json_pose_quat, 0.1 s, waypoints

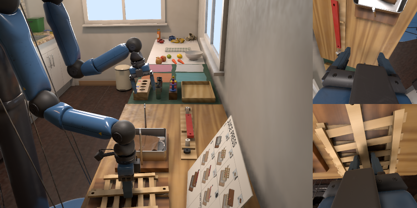R 460 -378 67, 0 0 -100, 9 -100 0, 37. L 486 175 228, 19 0 -98, -98 1 -19, 84. Base. Camera 593 -1132 709, -4 92 -40, 100 3 -3
{"right": {"position": [0.460, -0.378, 0.067], "rotation": [0.001, -0.999, -0.043, 0.000], "gripper": 0.037}, "left": {"position": [0.486, 0.175, 0.228], "rotation": [0.066, -0.701, 0.707, -0.068], "gripper": 0.084}, "base": [0.000, 0.000, 0.000]}

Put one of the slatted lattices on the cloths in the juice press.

{"right": {"rotation": [-0.001, -0.999, -0.042, 0.000], "gripper": 0.001}, "left": {"rotation": [0.068, -0.701, 0.706, -0.072]}}
